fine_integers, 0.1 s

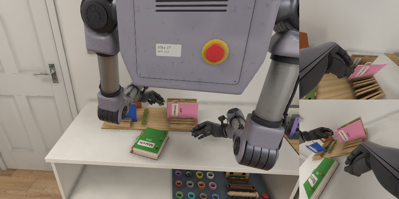R 352 -31 82, -19 86 -47, 98 13 -15, 4, tips 15 37 125, 21 57 125, 5 57 125, -12 57 122, -30 58 110. L 539 169 134, 13 -81 -58, -99 -16 0, 9, tips 15 -35 124, 21 -59 125, 5 -59 125, -11 -40 66, -27 -38 60. Base. Camera -479 -27 690, 86 23 -46, 25 -97 -2
35244,-3129,8215,-14786,-15534,-7190,447,1507,3710,12463,2127,5661,12529,500,5654,12494,-1164,5692,12172,-3029,5767,10954,53900,16850,13396,17989,-15250,9333,881,1496,-3513,12399,2148,-5871,12494,500,-5916,12495,-1131,-4005,6578,-2707,-3774,5970,0,0,0

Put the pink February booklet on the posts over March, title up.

35231,-3139,8218,-14788,-15537,-7193,443,1515,3711,12466,2123,5672,12499,500,5569,12491,-1192,5701,12173,-3065,5814,10952,54030,15933,13204,17940,-15260,9437,889,1512,-3524,12406,2164,-5937,12494,500,-5875,12496,-1156,-4056,6548,-2734,-3767,5979,-11,15,-1
